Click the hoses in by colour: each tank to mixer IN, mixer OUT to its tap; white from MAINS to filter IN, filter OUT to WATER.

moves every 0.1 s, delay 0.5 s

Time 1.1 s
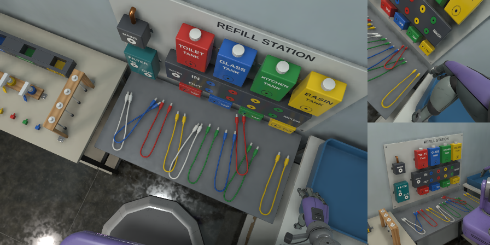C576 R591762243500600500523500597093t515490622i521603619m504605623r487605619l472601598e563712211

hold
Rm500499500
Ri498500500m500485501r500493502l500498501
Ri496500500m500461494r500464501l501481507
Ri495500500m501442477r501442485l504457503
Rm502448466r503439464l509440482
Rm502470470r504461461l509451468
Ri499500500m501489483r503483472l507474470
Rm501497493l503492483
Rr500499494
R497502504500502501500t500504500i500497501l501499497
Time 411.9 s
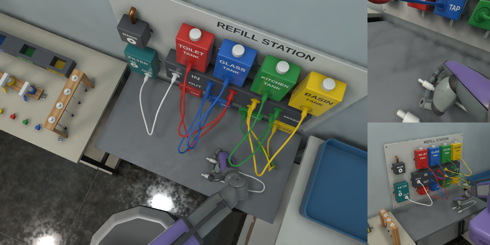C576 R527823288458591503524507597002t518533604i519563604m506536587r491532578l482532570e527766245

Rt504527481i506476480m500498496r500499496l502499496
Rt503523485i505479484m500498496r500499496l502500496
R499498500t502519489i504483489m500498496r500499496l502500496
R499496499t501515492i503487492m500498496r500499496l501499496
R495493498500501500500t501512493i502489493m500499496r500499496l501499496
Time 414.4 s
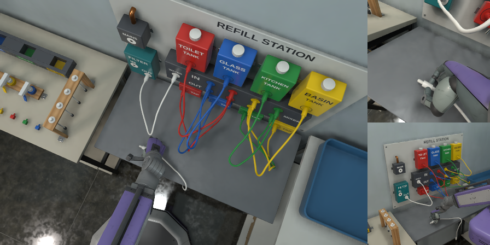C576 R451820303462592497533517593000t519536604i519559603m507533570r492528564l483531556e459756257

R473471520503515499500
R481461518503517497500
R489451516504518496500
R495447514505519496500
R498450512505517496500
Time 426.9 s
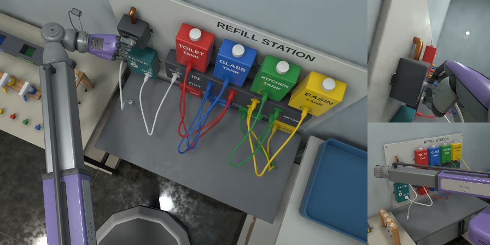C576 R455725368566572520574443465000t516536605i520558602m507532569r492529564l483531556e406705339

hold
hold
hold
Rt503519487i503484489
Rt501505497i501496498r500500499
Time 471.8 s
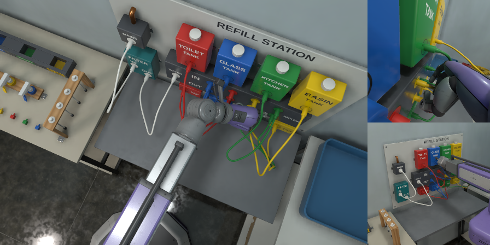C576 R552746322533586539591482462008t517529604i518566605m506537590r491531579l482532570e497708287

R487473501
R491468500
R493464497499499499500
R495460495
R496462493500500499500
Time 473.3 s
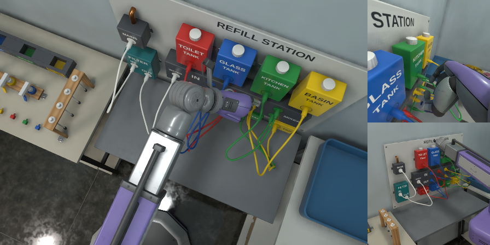C576 R539712320526587542592491462008t517529604i518566605m506537587r491531579l482532570e488678284

R515503501501500501500
R521505501502500502500
R528507502502500503500
R531509502503500503500
R529512503503500502500
R524515503503500502500
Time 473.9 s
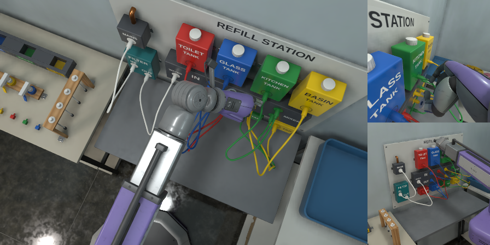C576 R542712321525587543592492461008t517529604i518566605m506537587r491531579l482532570e491678285

R517516503502500502500
R511516502
R506514501501500500500
R502511500501500500500
R500507500
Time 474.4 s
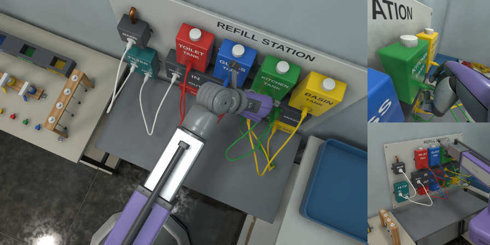C576 R555718323521586546592498461008t517529604i518566605m506537587r491531579l482532570e505682286

R500504500
hold
hold
hold
Rt500504500i500497500
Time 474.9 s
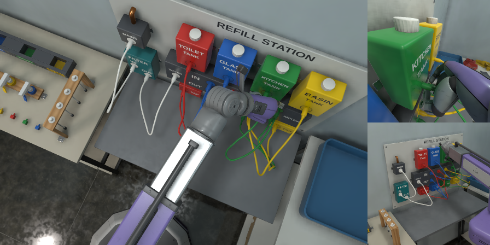C576 R558725324520585548592500461008t517529604i518566605m506537587r491531579l482532570e508687286

Rt500505500i500495499
hold
Ri501495499
Rt500502500i501495499
Rt500497500i500498500
Rt501509495i502490494m500499498r500499497l500500499
Rt503520487i505481485m500498496r500499496l501499497
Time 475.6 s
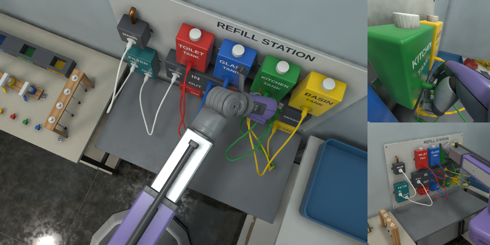C576 R558726324520585548592500461003t517532604i518563605m506537587r491531579l482532570e508688286

Rt504527481i506475478m500498496l501499496
Rt504527481m501498496r500499496l502499496
Rm501498496r500499496l502500496
Rm500499496r500499496l501500496
Rm500499496r500499496l501499496
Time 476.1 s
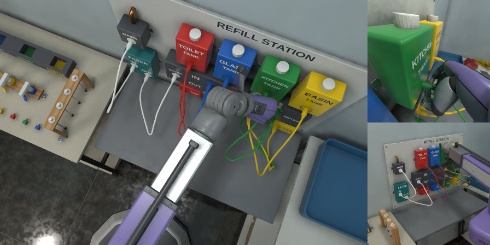C576 R559726324520585548592500461000t517535603i519559603m506536585r491531577l482532569e508688286

Rt504526479m500499496r500499496l500499496
Rm500499496r500499496
R500500499m500499496r500499496l500500498
Rm500499496r500499496l500501498
R500500498
Rm500500497r500500497
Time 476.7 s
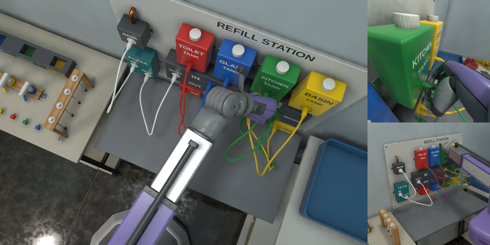C576 R558725324520585548592500461000t518536604i519558603m507533577r492529570l484530560e508688286

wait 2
Rt503522483i505479483m500501498r500501497
Rt502518487i504482487l501500500
Rt501515489i503485489m500500499
Rt501513491i503486491
Rt501512492i503487492
R499499498t500511492i502488492l500500501
Rt500510493i502488493
Ri502489493
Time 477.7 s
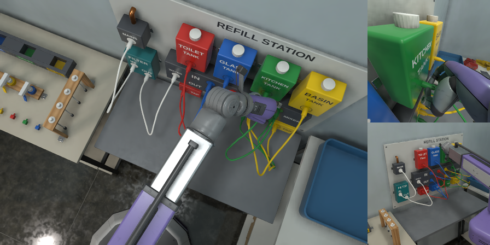C576 R558726324520586548592500462000t518536605i519558604m507533570r492529565l483531556e508688286

Rt500509494
hold
R499499500
hold
Rt500508494
hold
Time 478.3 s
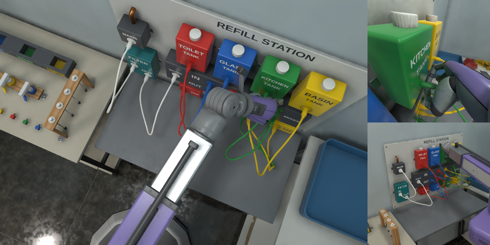C576 R558726323520586548592500461000t519535604i524559604m507532570r492529564l483531556e508688286

R499499498t501508495
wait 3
R499499499
R499499500
R500499501
hold
R500500501
hold
hold
Rt501504498i499494497r500500499
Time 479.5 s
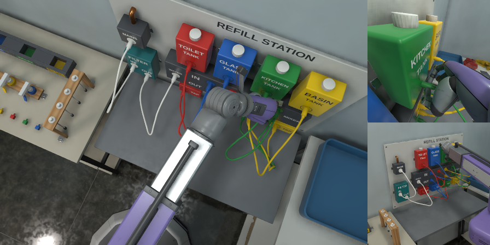C576 R558726323520586548592500461000t518535605i522559604m507532570r492529564l483531556e508688286

Rt500500501i500500501r500500501l500499500
Rt500499500i500501500r499500500l500500499
Rr500500499l500501500
Rt500499499i500500499r500500499l500501500
Rt500498499i500501500m500500501r500500501l500500501
Rt500494500i500505501m500500502l500500502
R500499500t499490500i499509502m500501508r500500503l501499506
Rt499490500i497512501m500502511r500502509l500500510
Rt499492501i496511501m500502511l500500506
Rt499496501i497506500m499503508r499501506l499502509
Ri497502500m499502506r499501503
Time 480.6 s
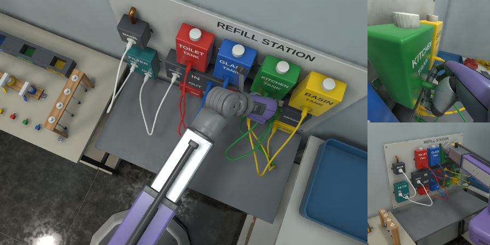C576 R558726324520585548592500461000t518532604i522562604m507532571r492529565l482531557e508688287

Rr499501503
Rm500501502r500501502
R500498499m500501502
R500496498l501500501
R498491496499500500500
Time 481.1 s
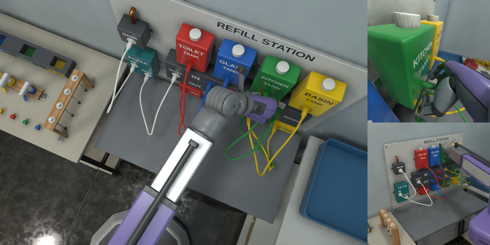C576 R558726324520585548592500461019t517521605i518575606m506535584r491530576l482532568e508688287

R496484493
R492476489498500500500
R487470484497500500500
R482466477497500500500
R478466470496500499500
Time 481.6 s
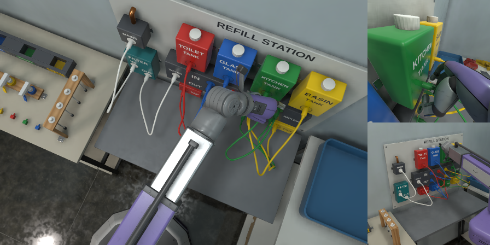C576 R558724323520586547592500461020t517521605i517575606m506536587r491532578l482532570e507687286

R475469464495501499500
R473474460495501499500
R473480459496500500500
R476485462496500500500
R481489469496500500500
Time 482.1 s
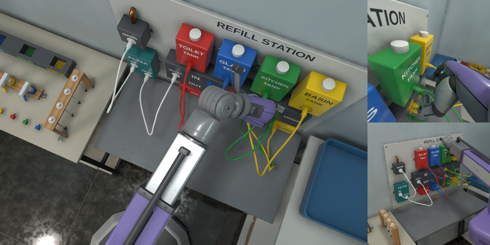C576 R551710314521588543592497462020t517521605i517575606m506536587r491532578l482532570e501674279

R487493479
R493496488
R498498495499500500500
hold
hold
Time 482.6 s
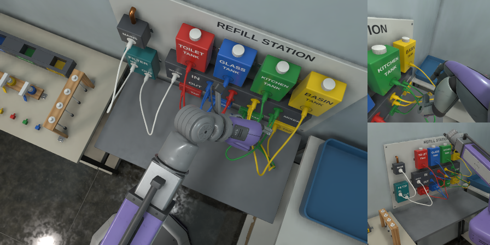C576 R539700295522590537592494461020t517521605i517575606m506536587r491532578l482532570e489667264

R500500499
R500500499
hold
hold
hold
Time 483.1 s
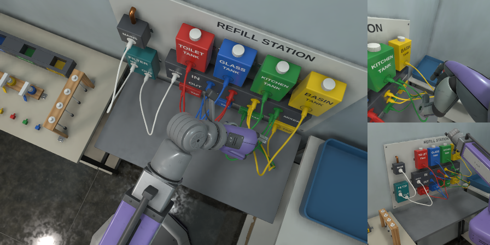C576 R537699292522591535592493462020t517521605i517575606m506536587r491532578l482532570e487666262

hold
hold
hold
hold
hold
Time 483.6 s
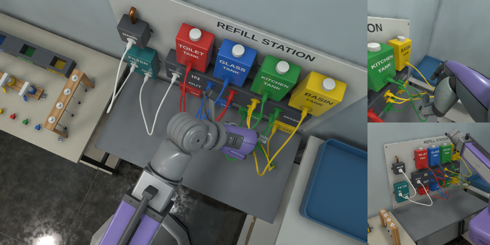C576 R537699292522591535592493461020t517521605i517575606m506536587r491532578l482532570e487666262

hold
hold
hold
hold
hold
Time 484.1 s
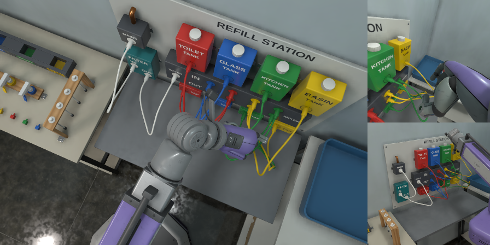C576 R537699292522591535592493461020t517521605i517575606m506536587r491532578l482532570e487666262

done
